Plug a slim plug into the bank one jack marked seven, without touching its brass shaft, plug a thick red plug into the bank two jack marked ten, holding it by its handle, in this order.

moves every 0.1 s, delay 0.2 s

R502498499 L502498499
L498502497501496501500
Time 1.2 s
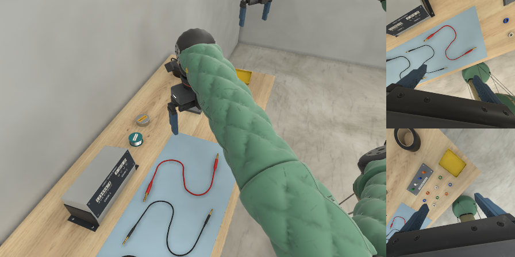C545 R564616523500600500585500552110e690580528 L503627383500600500585500552110e549581265

R502499500 L493508493502489502500
L489511489503484502500
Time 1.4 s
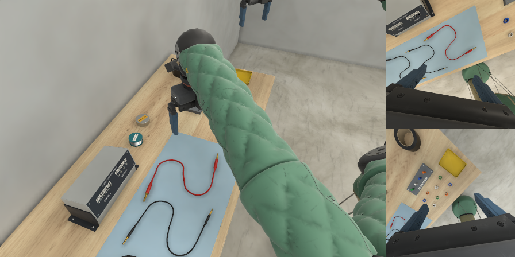C545 R564616523500600500585500552110e690580528 L502627383500600500584500554110e550581265

L488512488503482503460
L488513488503482503460
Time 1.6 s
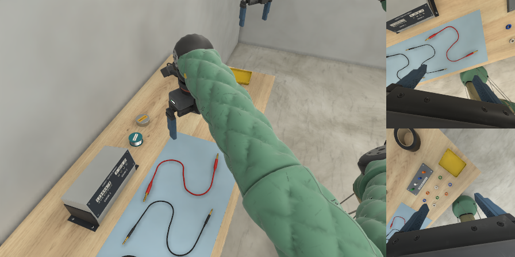C545 R564617523500600500585500552110e690580528 L500630380498600502577500564110e552581263

L487513488503482504460
L487513488503482504460
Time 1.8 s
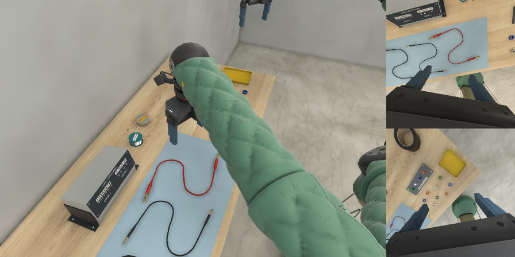C545 R564616523500600500585500552110e690580528 L497633378496600504568500573070e555580261

L488512488502482504460
L487512488502482504468
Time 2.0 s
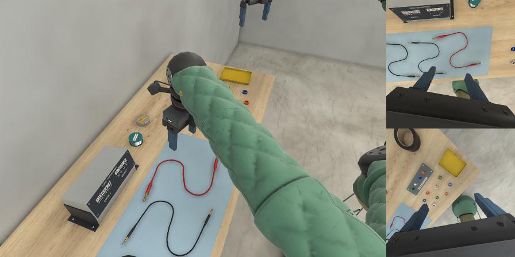C545 R564617523500600500585500552110e690580528 L493637375492599506555500584049e557578260

L487513488502482504500
L487513487502482504500
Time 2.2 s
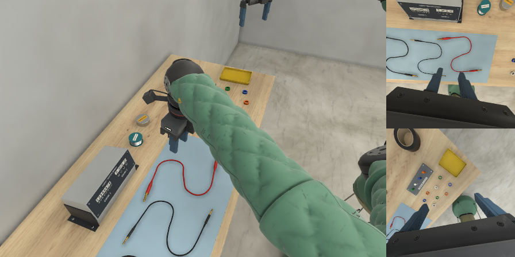C545 R564617523500600500585500552110e690580528 L490639373489599506546500589030e559577259

L487512487501482504500
L487512487501482505500
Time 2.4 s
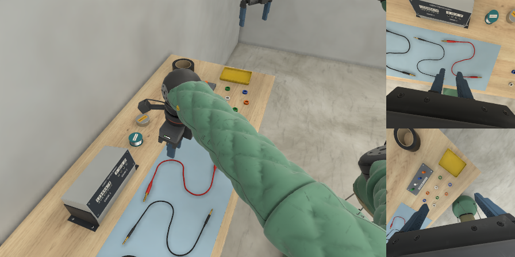C545 R564617523500600500585500552110e690580528 L486644370485599505530500595028e561575259

L488513487500482505500e499489509
L487513486500482504500e497489510
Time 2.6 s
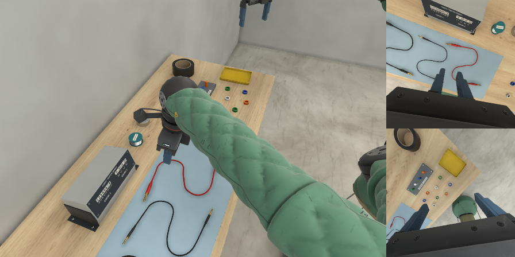C545 R564617523500600500585500552110e690580528 L483647367481598503517500599028e562573260

L487512487500482504500
L487512487500482505500
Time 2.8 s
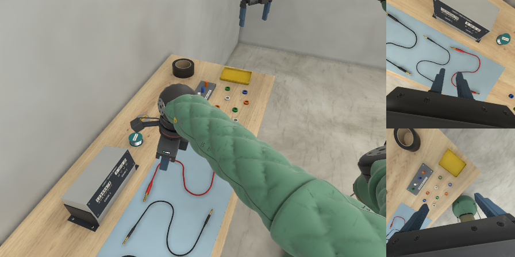C545 R564616523500600500585500552110e690580528 L480650364478598500503500600028e563570261

L488512486500482505500
L488512486499482505500
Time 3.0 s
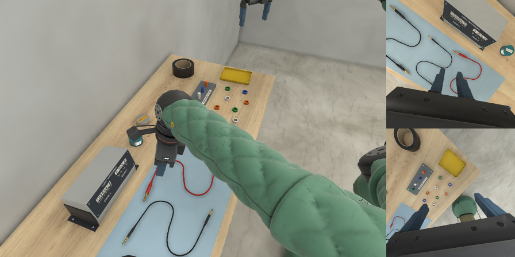C545 R564617523500600500585500552110e690580528 L478652362476597498493500600028e563568263

L488512486499482504500
L488513486499482504500
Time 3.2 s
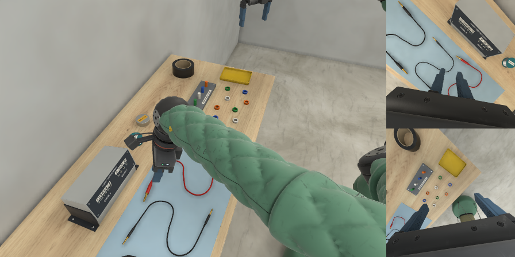C545 R564617523500600500585500552110e690580528 L475655359473596494479500598028e563566265

L488513486499482504500
L488512486498482504500
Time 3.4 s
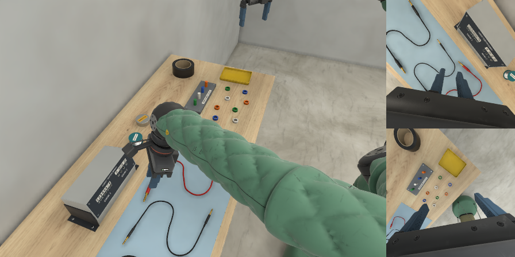C545 R564617523500600500585500552110e690580528 L472658356472595490466500594028e562564267

L488512486498482504500
L488512486497482504500
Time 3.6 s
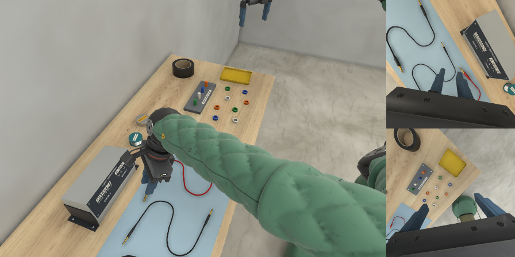C545 R564617523500600500585500552110e690580528 L469662354471594485454500589028e560563270

L489512486497482504500
L489513485497482504500
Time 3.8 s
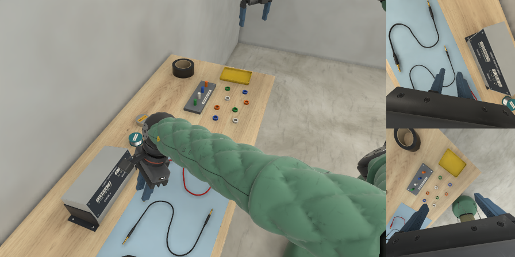C545 R564617523500600500585500552110e690580528 L465665350471593477439501580028e558562273

L489513485497482503500
L489515485497482503500
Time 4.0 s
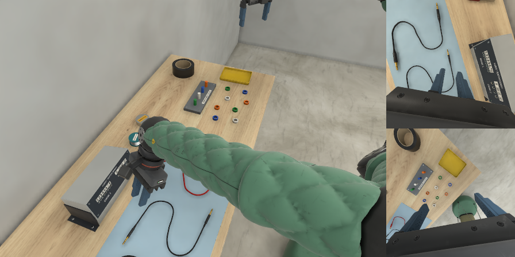C545 R564617523500600500585500552110e690580528 L462669347472592472429500571028e555562276

L489518486497482503500e474507521
L491524487497484502500
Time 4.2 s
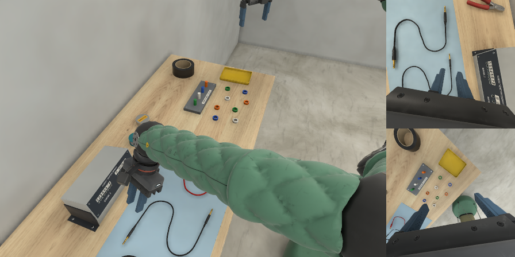C545 R564617523500600500585500552110e690580528 L460673344474590466420500560028e551562279

L493529489497487502500
L496529492497491502500
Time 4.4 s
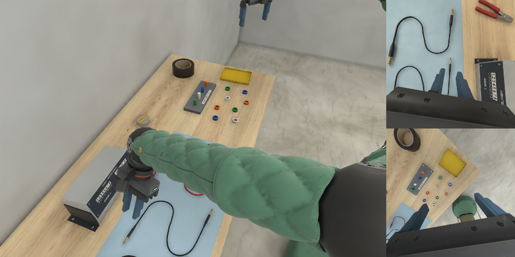C545 R564617523500600500585500552110e690580528 L458677342477590462415500553028e547563283

L498523496499495501500
L500516499
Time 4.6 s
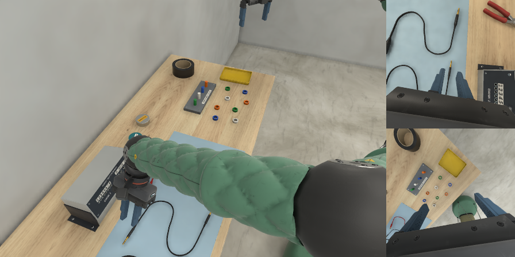C545 R564617523500600500585500552110e690580528 L456684340479588458411500546028e543566285

L502511499
L502506500
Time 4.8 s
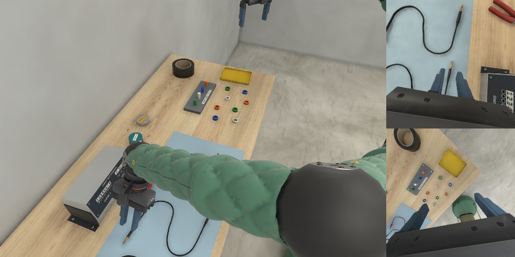C545 R564617523500600500585500552110e690580528 L456688340480589458410500544028e541568285

hold
hold
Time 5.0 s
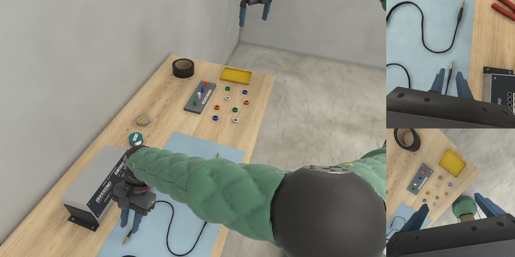C545 R564616523500600500585500552110e690580528 L456690340479588458410500545028e540569286

hold
hold
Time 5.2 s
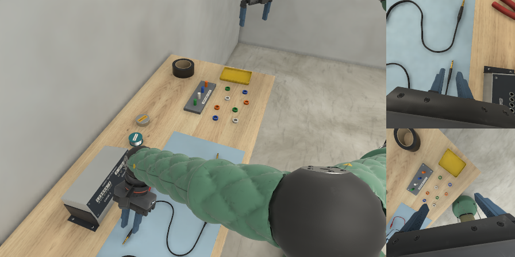C545 R564617523500600500585500552110e690580528 L456690340479588458411500545028e540569286

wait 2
L502497499
L503496499
hold
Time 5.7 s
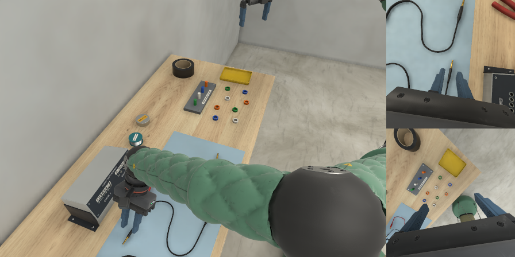C545 R564617523500600500585500552110e690580528 L456690340479589458411500545028e540569286

hold
hold
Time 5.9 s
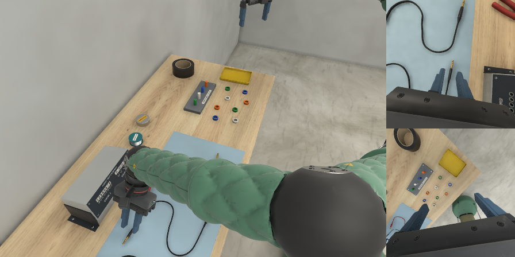C545 R564617523500600500585500552110e690580528 L457690340479589458411500545028e540569285

L500507500
L500515500
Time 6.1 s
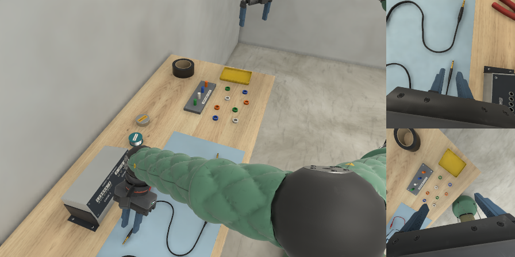C545 R564617523500600500585500552110e690580528 L456690340479589458411500545028e540569285

L500516500
L501510500
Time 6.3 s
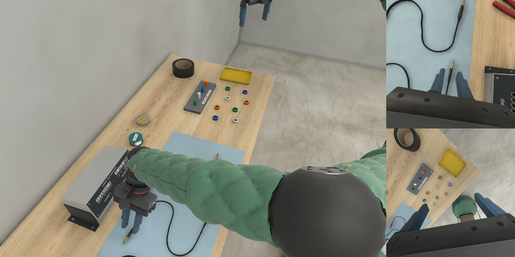C545 R564617523500600500585500552110e690580528 L456693340479589458411500545028e538571286

L501504500
hold
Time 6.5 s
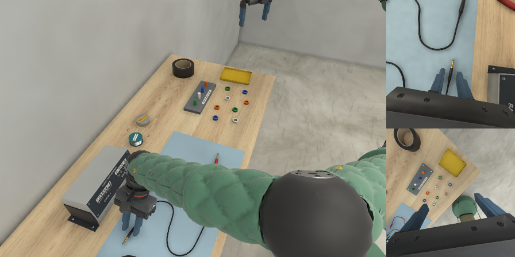C545 R563617523500600500585500552110e690580528 L456697340479589458411500545028e537572286

hold
L502498500500500500473
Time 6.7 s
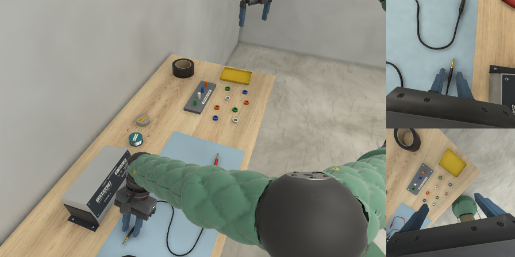C545 R564617523500600500585500552110e690580528 L456697340479589458411500545028e537573286

hold
hold
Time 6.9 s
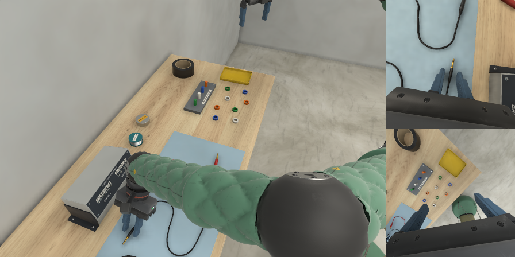C545 R564616523500600500585500552110e690580528 L456697340479589458411500545028e537573286

hold
hold
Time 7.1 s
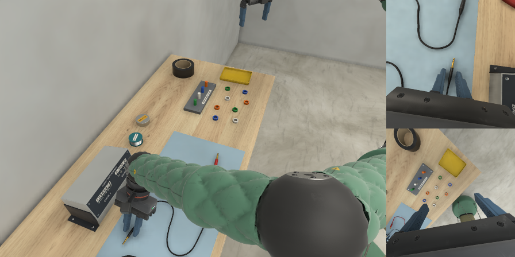C545 R564617523500600500585500552110e690580528 L456697340479589458411500545007e537573286

hold
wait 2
L501488499
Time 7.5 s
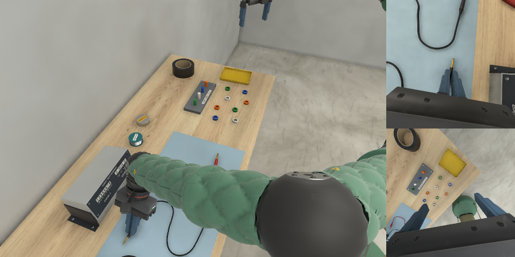C545 R564617523500600500585500552110e690580528 L456697340479589458411500545006e537573286

L501478500500501500500
L501468502501506500500
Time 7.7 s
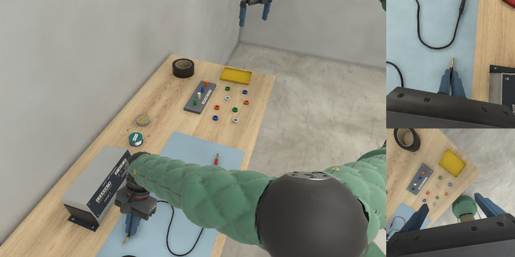C545 R564617523500600500585500552110e690580528 L456695340480589458410500545006e538572286

L501463505501511500500
R502498499 L501467507502515499500e511492495
